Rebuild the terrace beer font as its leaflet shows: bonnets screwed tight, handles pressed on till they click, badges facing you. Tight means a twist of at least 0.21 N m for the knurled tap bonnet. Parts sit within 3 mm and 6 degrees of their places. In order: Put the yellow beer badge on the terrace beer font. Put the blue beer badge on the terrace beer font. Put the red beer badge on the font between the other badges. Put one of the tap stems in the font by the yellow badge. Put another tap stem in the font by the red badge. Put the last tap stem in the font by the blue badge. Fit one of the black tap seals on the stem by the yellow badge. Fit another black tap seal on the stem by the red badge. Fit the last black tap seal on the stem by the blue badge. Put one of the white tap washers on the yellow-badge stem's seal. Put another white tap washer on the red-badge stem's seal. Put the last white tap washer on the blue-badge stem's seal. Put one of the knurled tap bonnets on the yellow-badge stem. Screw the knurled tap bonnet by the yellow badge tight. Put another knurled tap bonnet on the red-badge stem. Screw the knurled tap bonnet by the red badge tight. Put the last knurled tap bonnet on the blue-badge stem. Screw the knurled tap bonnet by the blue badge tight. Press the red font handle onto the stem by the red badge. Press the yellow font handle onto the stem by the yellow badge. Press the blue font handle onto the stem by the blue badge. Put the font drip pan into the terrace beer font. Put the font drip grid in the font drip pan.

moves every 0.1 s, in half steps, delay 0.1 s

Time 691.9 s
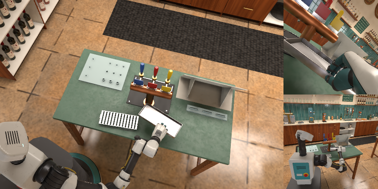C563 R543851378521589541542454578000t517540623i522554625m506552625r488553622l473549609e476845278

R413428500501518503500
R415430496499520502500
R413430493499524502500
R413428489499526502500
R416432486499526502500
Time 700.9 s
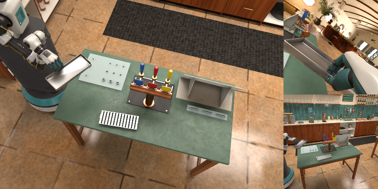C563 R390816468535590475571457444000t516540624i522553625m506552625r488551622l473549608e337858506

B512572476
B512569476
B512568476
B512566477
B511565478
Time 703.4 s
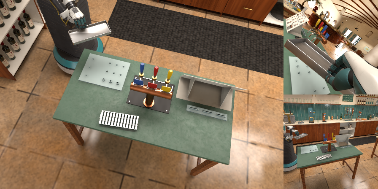C563 R417816550527590466552457426000t515540624i520554625m504552625r487550622l473548608e377858602

Rt497527487l498501500
B503501499
B507502499
B512504498
B518505497
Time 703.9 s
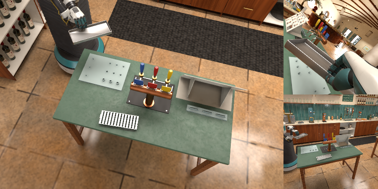C563 R419816550527590466552457426000t515540624i520554625m504552624r487550621l472549608e381858602

B524507495
Rl501500500 B528508494
B533509493
B537510493
B541512492
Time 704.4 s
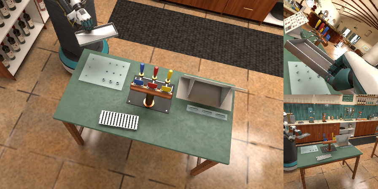C563 R432816544526590466550457425000t515540624i520554625m504552624r487549621l472549608e395858597

B544513491
B546513491
B549513490
B551514490
B552514490
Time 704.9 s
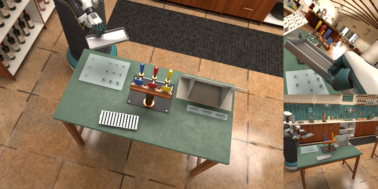C563 R452816535525590465547457423000t515540624i520554625m504552624r487549621l472549608e417858589

B552515490
B551514489
B551514489
B549514490
B547514491
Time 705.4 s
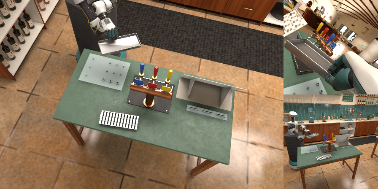C563 R475816524523590464544457421000t515540624i520554625m504552624r487549621l472549608e441858580

B545513491
B542511492
B538510493
B534509493
B529509494
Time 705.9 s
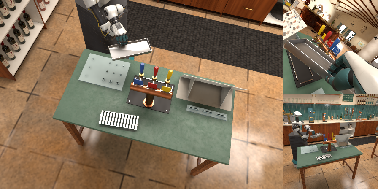C563 R492816515522590463542457420000t515540624i520554625m504552624r487549621l472549608e459858571

B524507495
B519506496
B514504497
B509502498
Ri500477487m500494497l499500500
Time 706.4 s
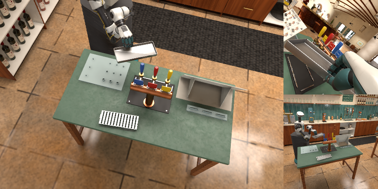C563 R499816511522590463541457420000t515540624i520554625m504552624r487549621l472549608e468858568

hold
hold
hold
hold
hold
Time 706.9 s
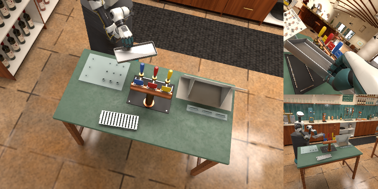C563 R499816511522590463541457420000t515540624i520553625m503552625r487549621l472549608e468858568

hold
hold
R500498506
R501514509500506500500
R506534513504512501500
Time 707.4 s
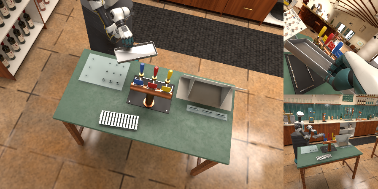C563 R499818511521590463540457419000t515540624i520553625m503552625r487550622l472549608e468858570

R521562512509520503500
R539584505516526503500
R553592493521528505500
R562588479523528506500t496528486i499477488l501499500
R569580467518528504500
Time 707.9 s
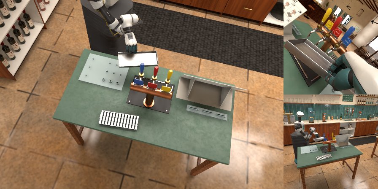C563 R509840510510596475522473406000t515540624i520553625m503552625r487550621l472549608e473862586

R571570459510526501500
R575562454500524500500
R577554448490522499500
R577548442481520500500
R577544438477518500500
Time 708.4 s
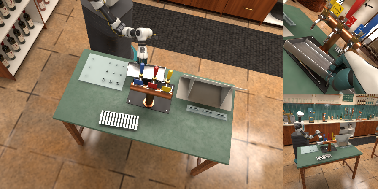C563 R529858497503596473502473404000t515540624i521553625m503552625r487550622l472548608e479857583

R568540437480516502500
R556538443485514501500
R534530463491510501500
R513522486
R503508499
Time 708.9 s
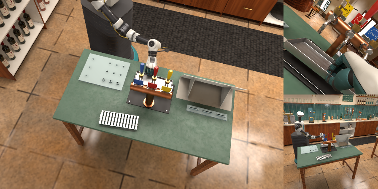C563 R541868484497593464492464407000t515540624i521553625m503552625r487550622l472548608e484850576

hold
hold
hold
R499494502
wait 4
R497494501
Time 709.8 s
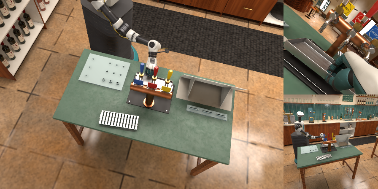C563 R541869484497593464492464407000t515540624i521553625m503552625r487550622l472548608e484850576

hold
hold
hold
R499496502
R499500502501502498500
R499504504503502497500
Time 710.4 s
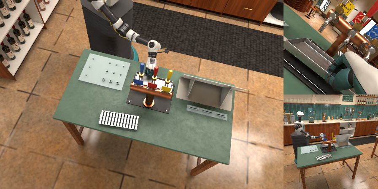C563 R541870484498593464492464407000t515540624i521553625m503552625r487550622l472548608e484850576

R499504504
R499506504
R501506503
R501506503
R499504502
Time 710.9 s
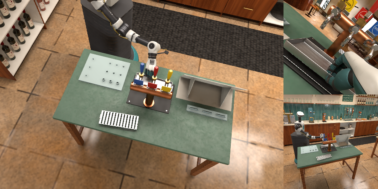C563 R541873484498594466491466406000t515540624i521553625m503552625r487550622l472548608e483850575

R499506504
R499506504
R504504501
R506500500
R509496499
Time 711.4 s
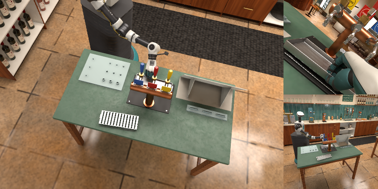C563 R541875484498594466491466406000t515540624i521553625m503552625r487550622l472548608e483850575

R504498499497500497500
R500500500496500492500
R498502499
R497500497497500497500
R496498494496500499500
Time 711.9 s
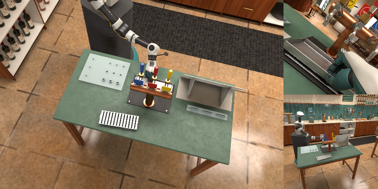C563 R541877483501594465490465407000t515540624i521553625m503552625r487550622l472548608e482851575

R496500499492500499500
R499502504489500502500
R500506506489500502500
R500504506490500503500
R500502506493500502500
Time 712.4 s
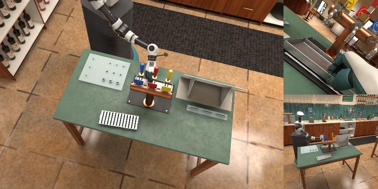C563 R541879483500591458491459409000t515539624i521553625m503551624r487549622l472548608e481852576

hold
hold
hold
R499496502t497522490i498482491m501496498r501496498l499500500
Rt499508497i499494497m500499499r500499499l500500501
Rt500499500i500501500m500501500r500501500l500501500
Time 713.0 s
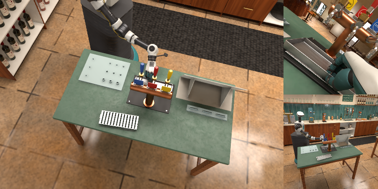C563 R541879483499590457491457410000t515539624i522553625m503551625r488550622l472548608e481853576

Rt500497500i500503500m500503500r500503500l500503500
Rt499495500i500505500m500505500r500504500l499505500
Rt500490500i500512500m500513500r501512500l498515501
Rt500490500i499509501r500510500l500513501
Rt500494500i500506500r500509500l501512500
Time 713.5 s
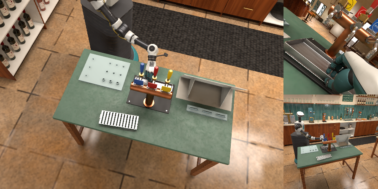C563 R541879483500590457491457410019t515529624i521564625m503563625r488560622l471560609e481852576

Rt500499500m501502501r500506500l501507500
Rr500504500
R499494504
R499478504l500501500
R496460505
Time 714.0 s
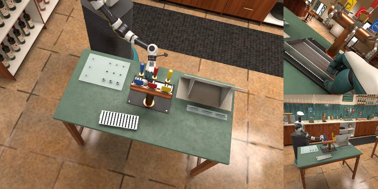C563 R541878483499590457491457410022t515528624i521565625m504565626r488566622l472567609e481853577

R482442511498496499500
R461434520496494501500
R430436525495494502500
R407446523492492504500
R393458510492490504500
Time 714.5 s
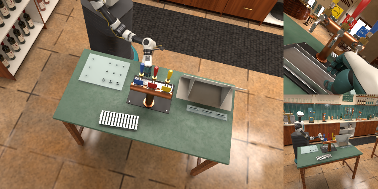C563 R528863487501589454496454411022t515528624i521565625m504565626r488566622l472568609e473860582

R389464496492490504500
R391470477492492504500
R392474465492492504500
R400478453492490506500
R403478445492488506500
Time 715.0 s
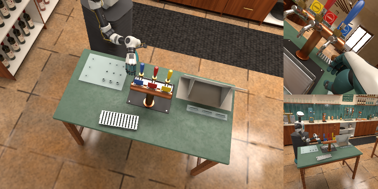C563 R500856480503585448505448415022t515528624i521565625m504565626r488566622l472568609e447868574

R407480438492488506500
R410482435492490506500
R417484435491490507500
R427484441492490506500
R447486456494492504500
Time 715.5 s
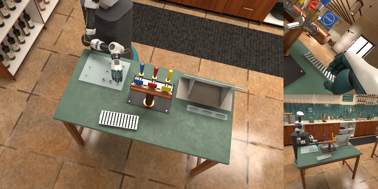C563 R477853462504582442517442420022t515528624i521565625m504565626r488566622l472568609e413858556

R467490474
R487494489497498501500
R496496499
hold
hold
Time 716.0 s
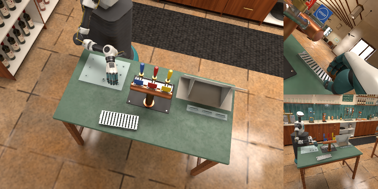C563 R473852458505581441519441421022t515528624i521565625m504565626r488566622l472568609e405853553

hold
hold
R501498503
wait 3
Rt500499501i500502501m500501500
Rt500491502i500512503m500507501r500495497l501499500
Rt500477502i501523503m500520502r501482485l503487495
Rt500467499i502534499m501532501r502473463l507474480
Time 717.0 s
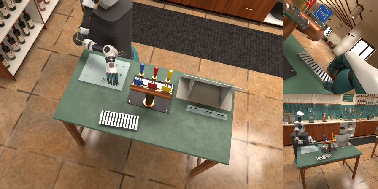C563 R473852458505581441519441421040t515519626i522576628m504572627r488559617l473565608e405853553

Rt500468497m502533499r502480454l506473461
Ri501518496m502523497r501492465l504486460
Rm501511498r500502483
Rr500500495l500500487
Rr500500498l500500495
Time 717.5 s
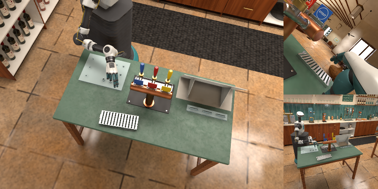C563 R473852458504581441519441421096t515488623i523605624m506606625r490540570l479539563e405853553

Rr500500498l500499497
Rr500500498l500500498
Rr500500498 B499500500
Rr500500498 B496499503
B489497507
B482495511
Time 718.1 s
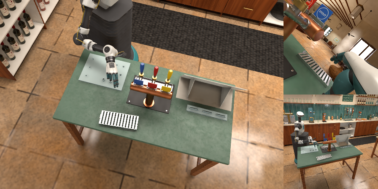C563 R473852459505581441520441422096t515488623i523605624m506606625r490540567l479539559e404853553

B475493514
B468491518
B462489522
B457487525
B452486528
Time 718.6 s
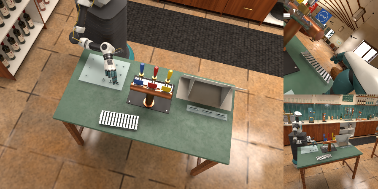C563 R469852467509581441525441423096t515488623i523605624m506606625r490540567l479539559e393853556

B448485530
B444483533
B440482535
B438481536
B437481537
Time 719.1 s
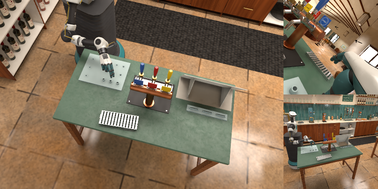C563 R462852480515581443534441426096t515488623i523605624m506606625r490540567l479539559e375853560

B437480537
B437480537
B438481536
B440482535
B442483534
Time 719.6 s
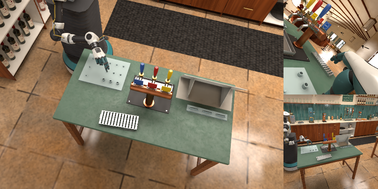C563 R451852494523581445543441432096t515488623i523605624m506606625r490540567l479539559e355853562

B446484532
B451485529
B456487526
B461489523
B466490520
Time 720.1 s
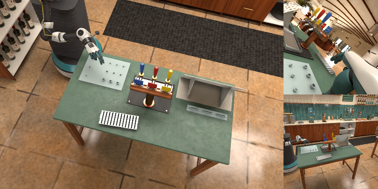C563 R441852504529580448550441437096t515488623i523605624m506606625r490540567l479539559e339853561

B472492516
B479494512
B486496508
B493498504
B498498502
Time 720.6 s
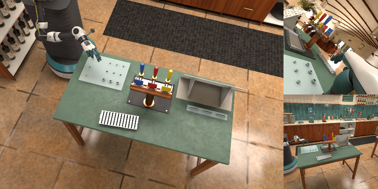C563 R436852508532580450553441439096t515488623i523605624m506606625r490540567l479539559e333853560

B500495502
B500490503
B499485505
B499480507
B498476509
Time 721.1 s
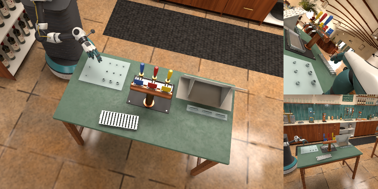C563 R437852504532581450554441440096t515488623i523605624m506606625r490540567l479539559e332853554

B498471510
B497467511
B497463512
B497460514
B497457515
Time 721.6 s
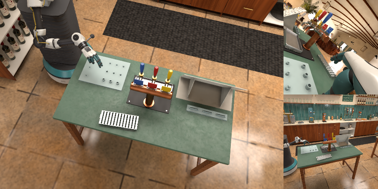C563 R439852492534581451557441442096t515488623i523605624m506606625r490540567l479539559e333853536

B497454516
B497452516
B497451517
B496449518
B496449518
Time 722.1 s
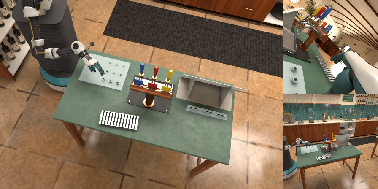C563 R444852474537581454560441446096t515488623i523605624m506606625r490540567l479539559e335853512

B496448517
B497448517
B497449518
B497449518
B496451517
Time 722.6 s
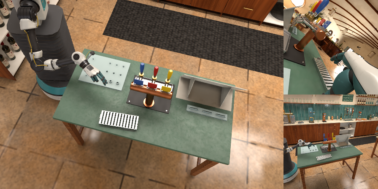C563 R450852455540581456564441450096t515488623i523605624m506606625r490540567l479539559e339853486

B496453516
B497456515
B497458514
B497461513
B498465512
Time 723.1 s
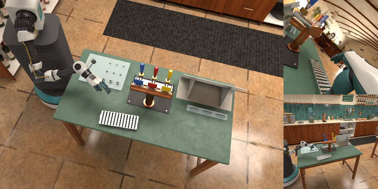C563 R456852439542581459566441454096t515488623i523605624m506606625r490540567l479539559e343853464

B498469511
B498474509
B498478508
B499483506
B499488504
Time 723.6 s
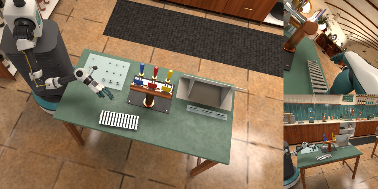C563 R461852429544581460568441456096t515488623i523605624m506606625r490540567l479539559e347853451

B499492502
hold
hold
hold
hold
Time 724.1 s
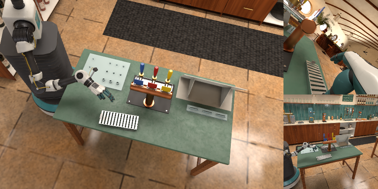C563 R461852428544580460568441456096t515488623i523605624m506606625r490540567l479539559e347853449

hold
hold
hold
hold
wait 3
R490502492496498499500t500515501i500485501m500489500
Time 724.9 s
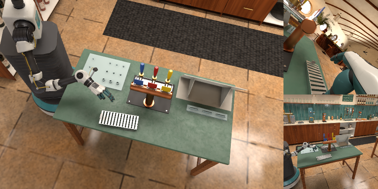C563 R461852427544581460568441456096t515488623i523605624m506606625r490540567l479539559e347853449

R480510478490496499500t500517501i500484501m500488500
R468522457482492498500t500515501i500486501m500488500
R461534440475488498500t500512500i500489500m500488500
R458544433471486498500t500514500i500488500m500488500
R463550436473486499500t500514500i500489500m500488500
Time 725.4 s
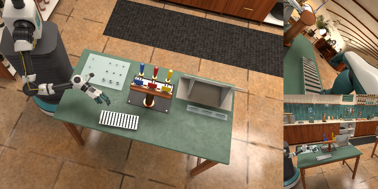C563 R455858417548573452570435470065t515507624i523586626m506589625r490540567l479539559e333838434

R469556449476486502500t500511500i500488500m500488500
R476554464480488502500t500509500i500488500m500488500
R487542483487492500500t500509500i500489500m500488500
R495528496t500508500i500494500m500489500
R499512502t500503500i500496500m500495500
